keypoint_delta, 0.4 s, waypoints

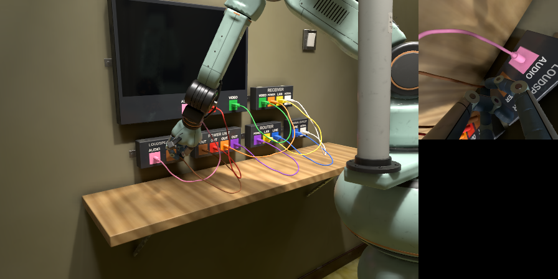R -103 277 992, -32 82 48, -45 -58 68, 14, tips 0 28 102, 8 -3 141, -8 -2 141. Base. Camera 1171, 0 22 98, 100 1 0

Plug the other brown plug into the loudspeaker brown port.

R501502503502501497498496503t500500500i485501492m518498489 B500500500
